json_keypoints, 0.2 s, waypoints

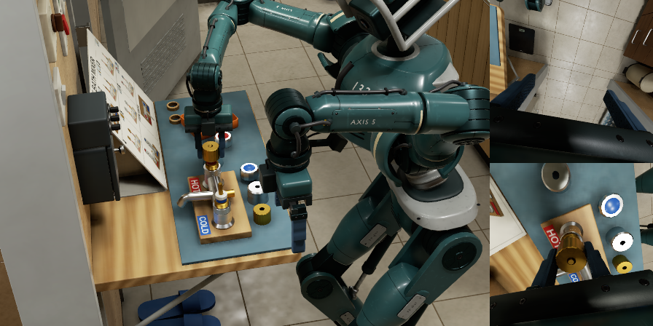R 424 -135 125, 1 0 -100, -99 16 -1, 42. L 371 466 395, 0 0 -100, 0 100 0, 110. Base. Camera 601 1456 1263, -13 -80 -59, -98 19 -4
{"right": {"points": [423.3, -135.2, 244.9, 454.5, -140.0, 125.1, 393.7, -130.1, 124.7]}, "left": {"points": [371.5, 466.5, 515.2, 371.5, 531.5, 395.2, 371.5, 401.5, 395.3]}, "base": [0.0, 0.0, 0.000]}

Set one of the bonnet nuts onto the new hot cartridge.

{"right": {"points": [423.2, -135.2, 226.9, 449.6, -139.2, 107.1, 398.6, -130.9, 106.7]}, "left": {"points": [371.3, 466.4, 514.9, 371.3, 531.4, 394.9, 371.3, 401.4, 394.9]}, "base": [0.3, 0.2, 0.000]}
